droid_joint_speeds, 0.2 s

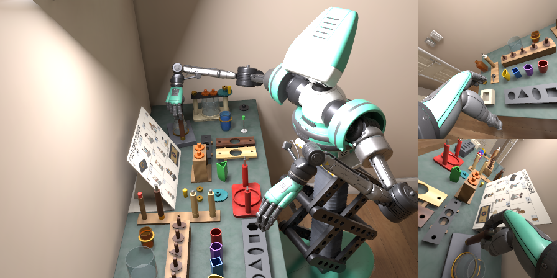R joints 25 73 4 64 102 -94 -77, 429 -576 164, -1 0 -100, 57 82 0, 18, tips 15 32 123, 24 66 125, 6 65 125, -10 40 64, -21 39 58. L joints 36 68 4 117 68 -94 24, 472 371 308, 0 0 -100, -100 0 0, 96, tips 15 12 123, 21 -106 124, 4 -106 125, -12 -107 122, -28 -104 102. Torso joints 229. Base. Camera 991 1209 1226, -31 -78 -54, -91 41 -8

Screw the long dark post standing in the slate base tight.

[-0.68, -0.04, 0.66, 0.33, -0.07, 0.27, 0.48, 0.97, 0.000, 0.015, -0.003, 0.003, -0.009, -0.003, 0.001, -0.012, -0.002, 0.000, 0.000, -0.009, 0.004, 0.005, -0.006, -0.03, 0.00, 0.01, 0.00, -0.01, 0.01, -0.01, 0.00, 0.000, 0.000, 0.000, 0.000, 0.000, 0.000, 0.000, 0.000, 0.000, 0.000, 0.000, 0.000, 0.000, 0.000, 0.000, 0.004, 0.000, 0.000, 0.00]
